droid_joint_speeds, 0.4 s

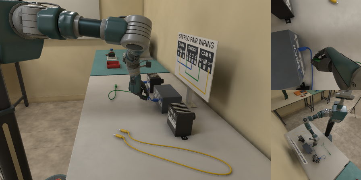R joints 82 60 -111 105 -116 65 54, 518 -302 55, 72 -11 -68, -69 -10 -72, 0, tips 29 53 121, 22 75 128, 6 40 65, -10 37 58, -21 38 54. Torso joints 739. Base. Camera -256 -862 463, 72 59 -37, 64 -77 0

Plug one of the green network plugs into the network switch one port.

[0.08, -0.41, -0.08, -0.35, 0.47, 0.61, -0.06, 1.00, 0.000, 0.000, 0.000, 0.000, 0.000, 0.000, 0.000, 0.000, 0.000, 0.000, 0.000, 0.000, 0.000, 0.000, 0.000, -0.004, -0.001, 0.000, 0.000]
